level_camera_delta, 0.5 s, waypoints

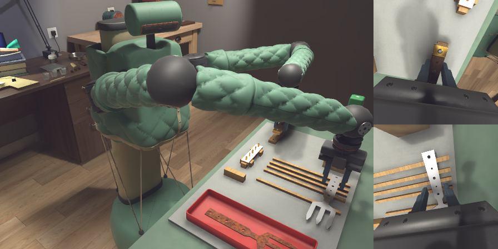R 444 569 663, 0 100 0, 81 0 -59, 39. L 372 552 976, 0 100 0, -81 0 59, 28. Camera 625, 0 49 87, 100 0 0

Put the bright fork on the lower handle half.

R499524498500501500500 L500500500500500500492
